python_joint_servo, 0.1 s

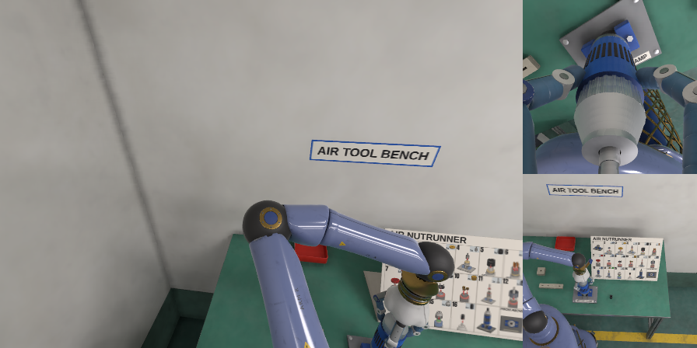R joints -11 59 -97 130 62 76 55, 228 -276 160, 0 0 -100, -99 -12 0, 51, tips 0 -33 146, 27 18 146, -31 16 147. Torso joints 540. Base. Camera 27 125 789, 83 -25 -51, -28 -96 0
arm.servo_j([-0.186, 1.037, -1.696, 2.277, 1.078, 1.324, 0.962])
arm.gripper.move(0.051)
arm.move_thumb(0.000, -0.033, 0.146)
arm.move_index(0.027, 0.018, 0.146)
arm.move_middle(-0.031, 0.016, 0.147)
torso.move(0.540)
base.move(0.000, 0.000, 0.000)

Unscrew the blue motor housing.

arm.servo_j([-0.197, 0.937, -1.651, 2.274, 1.016, 1.233, 0.510])
arm.gripper.move(0.036)
arm.move_thumb(0.000, -0.007, 0.135)
arm.move_index(0.001, -0.002, 0.131)
arm.move_middle(0.004, 0.000, 0.129)
